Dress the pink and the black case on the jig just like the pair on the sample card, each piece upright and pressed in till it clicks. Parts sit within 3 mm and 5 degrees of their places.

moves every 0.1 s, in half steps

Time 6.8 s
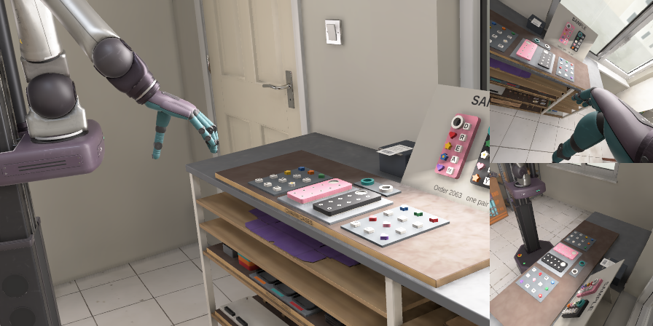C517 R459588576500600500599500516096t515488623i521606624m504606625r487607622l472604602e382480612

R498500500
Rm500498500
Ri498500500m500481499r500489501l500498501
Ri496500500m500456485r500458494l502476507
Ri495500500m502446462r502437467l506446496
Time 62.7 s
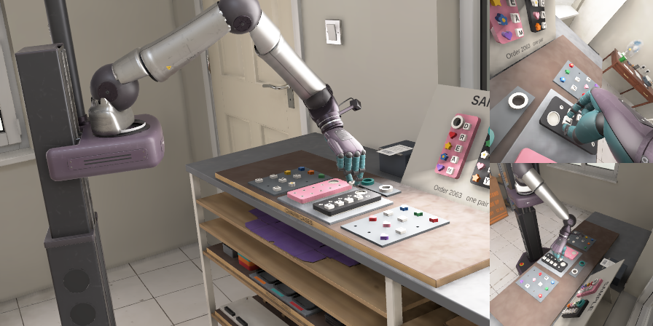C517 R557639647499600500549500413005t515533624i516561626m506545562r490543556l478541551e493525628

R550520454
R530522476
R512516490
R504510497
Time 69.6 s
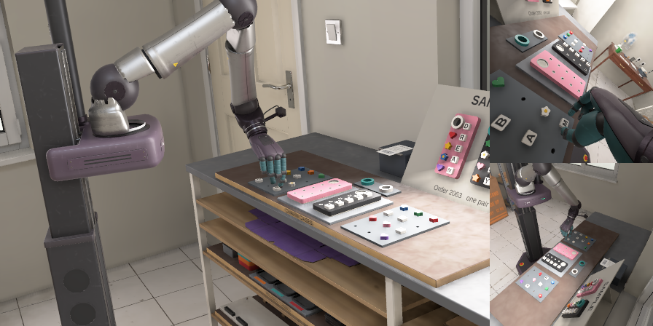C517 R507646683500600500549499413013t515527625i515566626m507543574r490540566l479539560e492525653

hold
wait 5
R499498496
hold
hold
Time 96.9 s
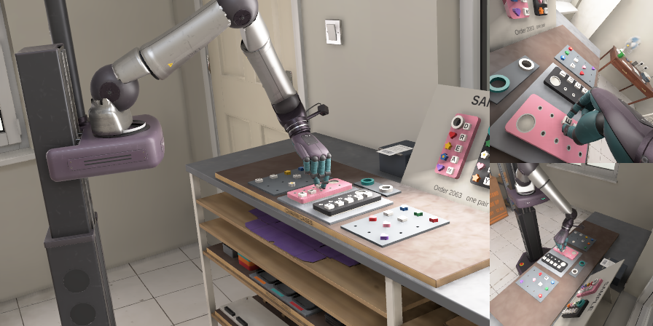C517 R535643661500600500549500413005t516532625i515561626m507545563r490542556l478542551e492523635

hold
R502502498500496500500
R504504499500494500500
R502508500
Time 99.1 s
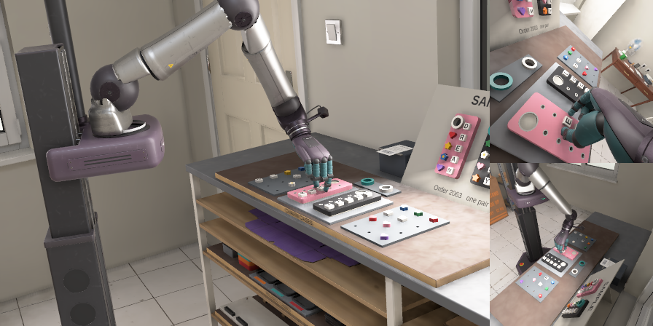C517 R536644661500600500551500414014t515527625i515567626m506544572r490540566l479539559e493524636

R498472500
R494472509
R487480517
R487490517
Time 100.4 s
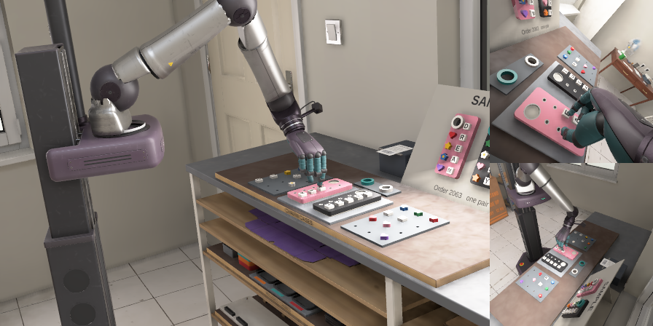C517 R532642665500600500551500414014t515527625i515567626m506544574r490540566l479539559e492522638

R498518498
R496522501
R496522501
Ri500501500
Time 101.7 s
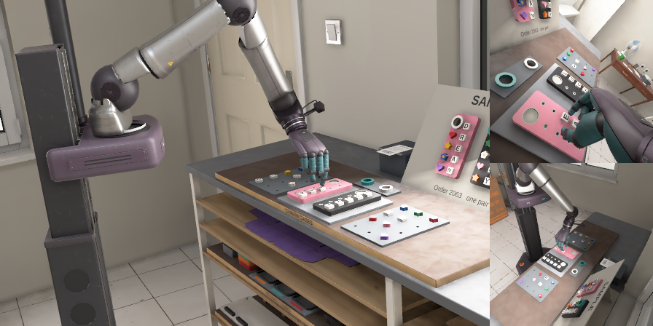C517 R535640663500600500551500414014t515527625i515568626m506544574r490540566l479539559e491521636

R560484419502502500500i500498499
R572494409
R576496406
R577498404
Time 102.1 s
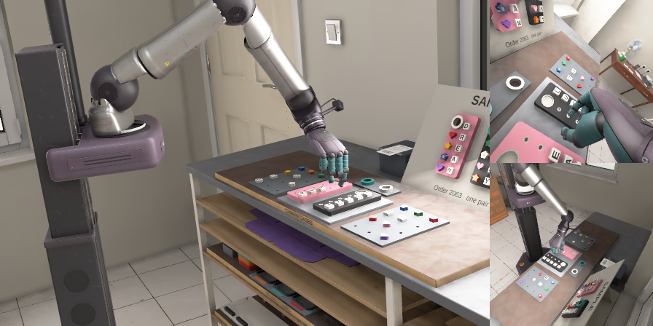C517 R546638648500600500550500413013t515527625i515566625m506544574r490540566l479539559e491521628

R577498404
R577498404
R575500404500502498500
R574508406
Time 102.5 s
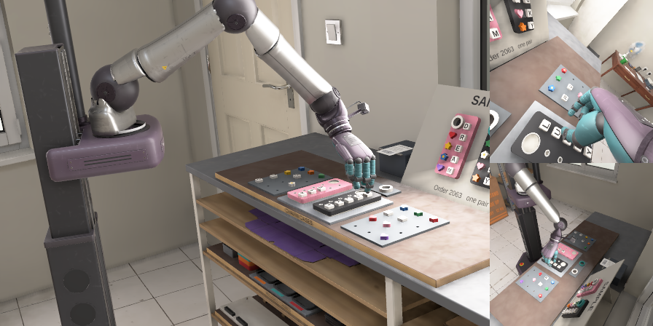C517 R560638632500600500550500413013t515527625i515566625m506544574r490540566l479539559e491525620

R567522414
R551538435
R531546459
R513536483
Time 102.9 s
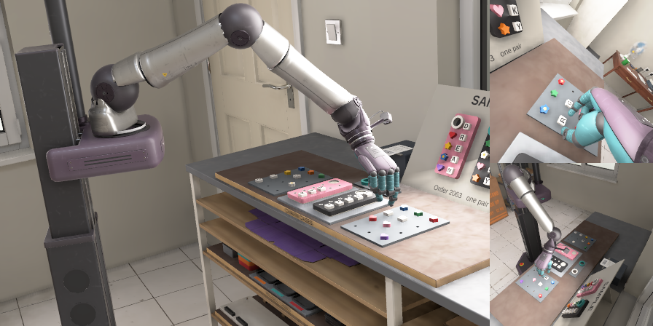C517 R571644620500600500549500413013t515527625i515566625m506544574r490540566l479539559e494533615

hold
R498504500
R498500500500502500500
hold
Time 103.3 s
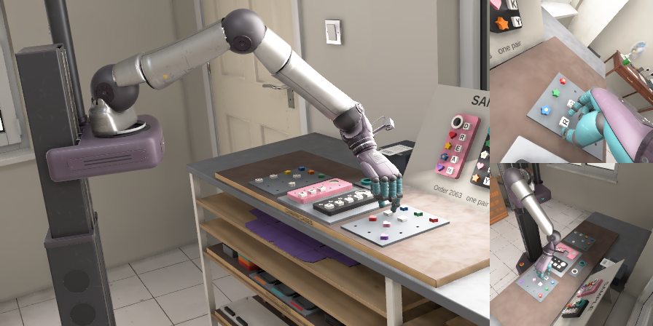C517 R571646619500600500549500413013t515527625i515566625m506544574r490540566l479539559e495535615

hold
R498508500
R498518500
R498520500
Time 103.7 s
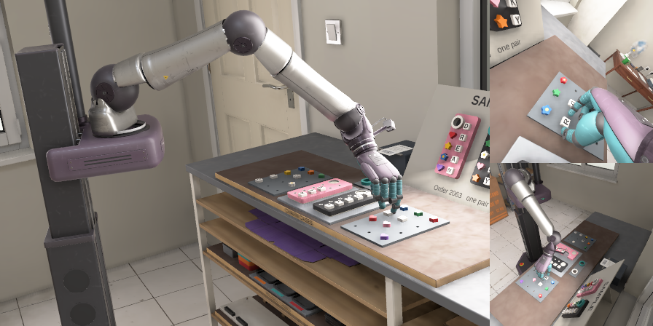C517 R571648619500600500548500413013t515527625i515566625m506544574r490540566l479539559e495536616

R500514500
hold
R498502498t500501500
hold
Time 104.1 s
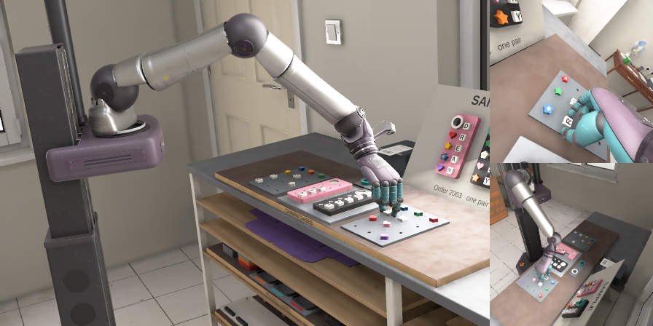C517 R571649619500600500549500413013t515527625i515566625m506544574r490540566l479539559e495538616

Rt500506500i500495500
hold
Rt500507500
Rt500506500i501494500
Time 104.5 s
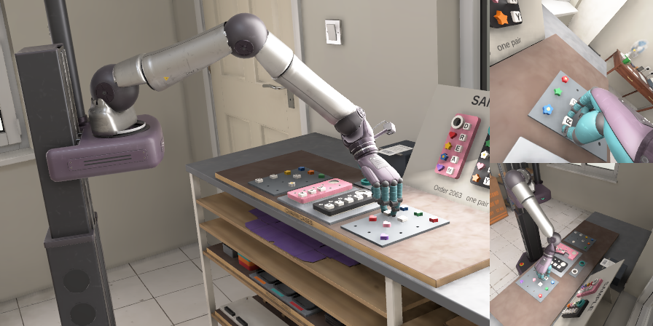C517 R572649619500600500549500413007t515531625i515562626m506544574r490540566l479539559e495538616

Rt500502499i500498500
Rt500506498i501494498r500500499
Rt501510497i502491497m500500497r500500497l500500498
Rl501500497
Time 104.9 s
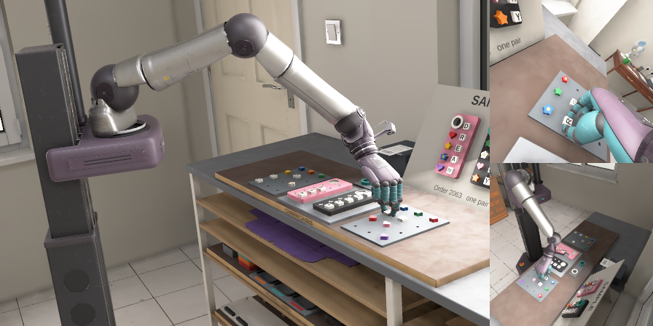C517 R572649619500600500549500413005t515532625i516561625m506544573r490540565l479539559e495538616

Rt501510497i501491497m500500497r500500497
Rm500500497r500500497l501501497
Rm500500497r500500497
hold
Rm500500497r500500497l500500498
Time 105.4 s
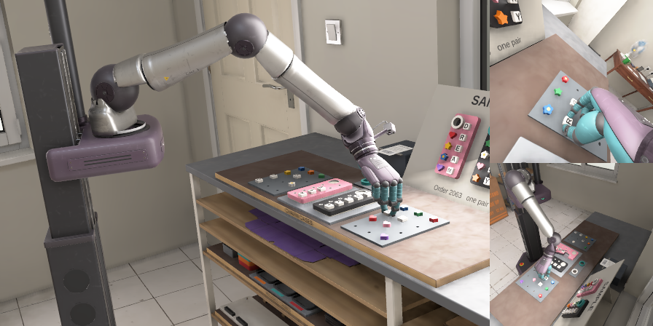C517 R572649619500600500549500413005t515532624i515561625m507544569r490540561l479540555e495538616

hold
R496498501m500500497r500501497l500500498
R496490501
R495472505m500500497l500501499
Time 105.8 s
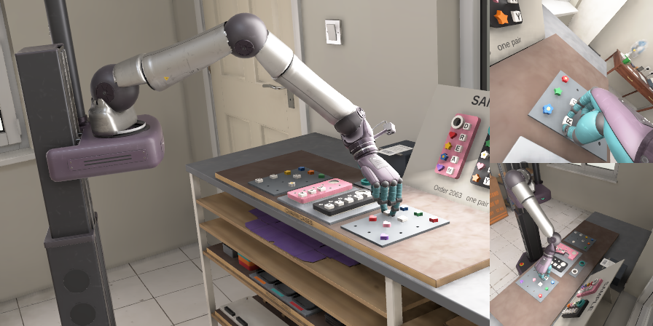C517 R571649619500600500549500413005t515532624i515561625m507544565r490541557l479540552e495537616

R490448510
R476440533m500501498r499501499l500501499
R457446561
R440466591
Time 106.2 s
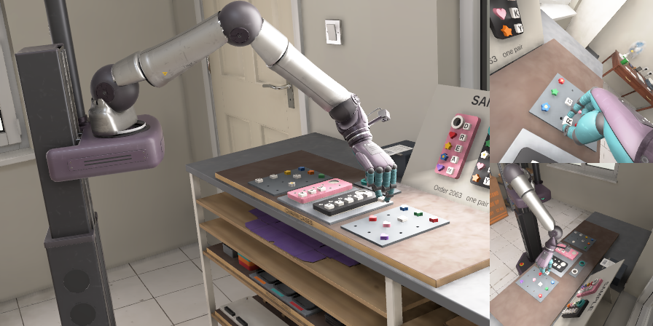C517 R568640624500600500548500413005t515532624i515561625m507545563r490542557l478541551e493530617

R430482605r500502499l500501499
R428494612e500478545
R425498610
R427498610
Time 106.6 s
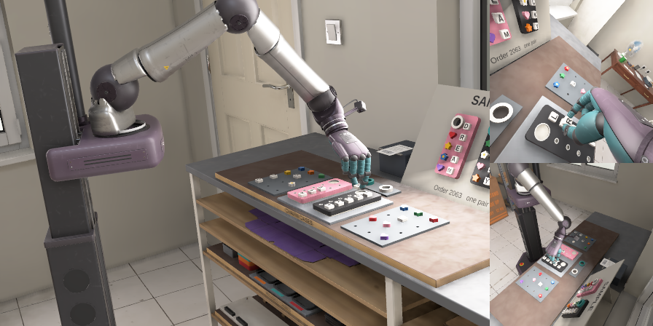C517 R556638643500600500548500413005t515533624i515561625m507545563r490543556l478542550e492524625

R427500608
R433506598
R444514580
R464520556
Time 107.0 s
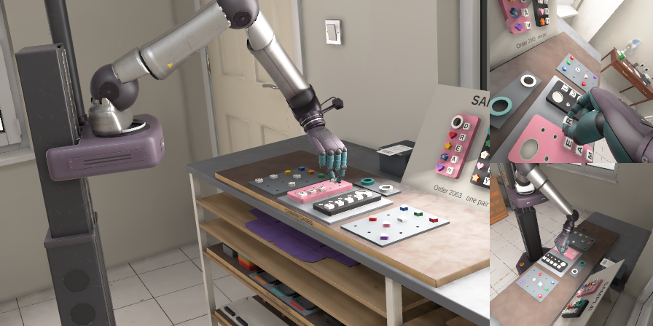C517 R544639660500600500548500413005t515533624i515561625m507545563r490543556l478542550e493523634

R480522532
R492518514
hold
hold
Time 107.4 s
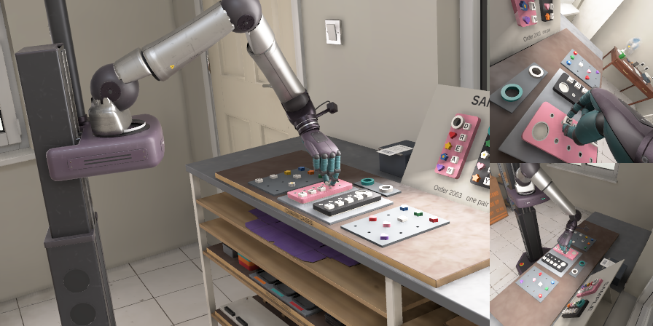C517 R542643664500600500548500412005t515533624i515561625m507545563r490543556l478542550e494526637

hold
R500502500
R502506502500502500500
R502508502
R500508500
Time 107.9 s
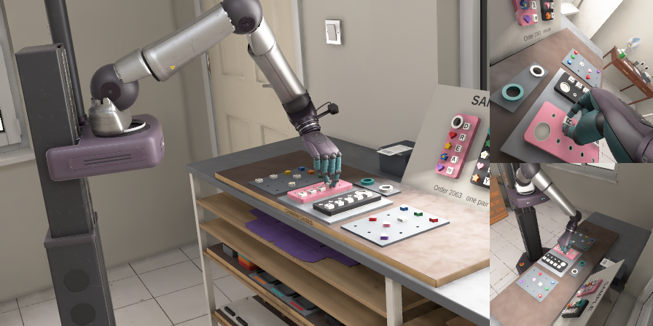C517 R542644665500600500548500412005t515533624i515561625m507545563r490543556l478542550e494527638

R498506498
hold
hold
hold
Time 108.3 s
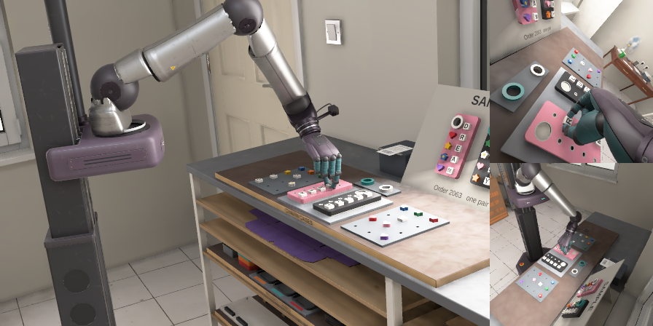C517 R542645665500600500548500412005t515533624i515561625m507545563r490543556l478542550e495527638

Rt501505499i501496499
Rt499500500i500499500
Rt500498500i500502500
Rt500496500i500504500
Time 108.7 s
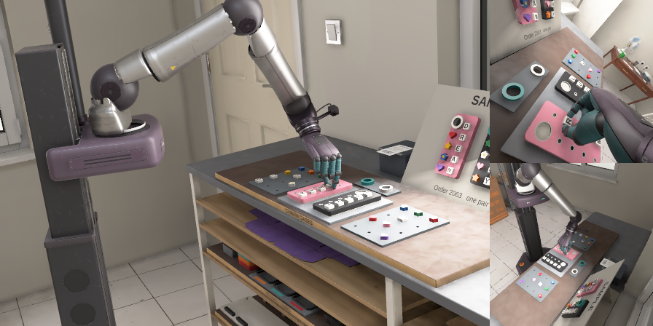C517 R542645665500600500548500412008t515531625i515562626m507545563r490543556l478542550e495527638

Rt500496500
Rm500500501r500499501l500500501
Rm500498504r500498504l500498503
Ri499501500m500499506r500499503l501497504
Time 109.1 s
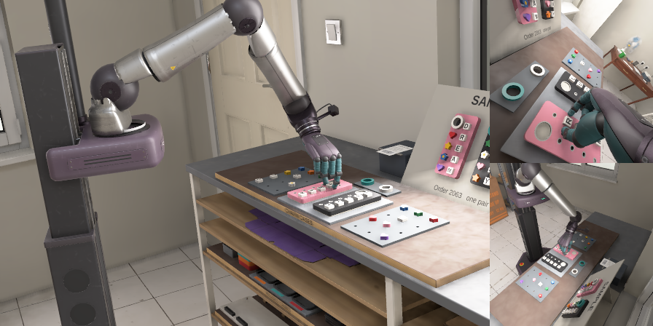C517 R542645665500600500548500412013t515527625i516565626m507545564r490542557l478541552e495527638

Rm500499507r500498506l500499504
Rm500500506r500499504l501500503
Rm499500505r500500504
Rm499500502r500500502l501500502
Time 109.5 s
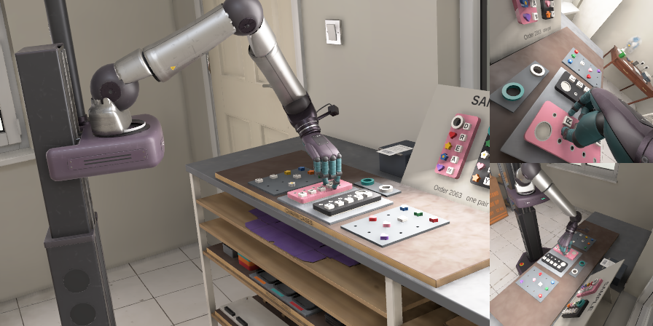C517 R542645665500600500548500412013t515527625i515566626m507543572r490541563l479540556e495527638

R500490498m500500502r500500502
R500476498r500500502l500500502
R495470505r500500502l500500502
R489474514
